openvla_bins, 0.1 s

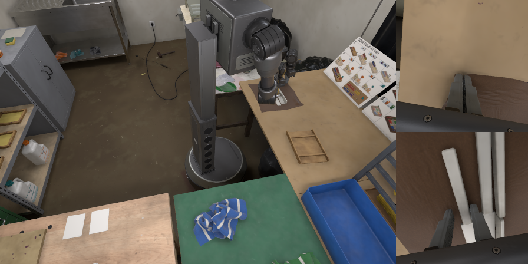R 533 -262 1492, 10 72 68, 99 -17 3, 28. L 657 -378 1576, 14 61 78, 18 76 -63, 2. Base. Camera 1864, -4 -63 -77

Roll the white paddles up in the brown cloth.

128 128 128 128 128 128 4 128 128 128 128 128 128 0 128 128 128
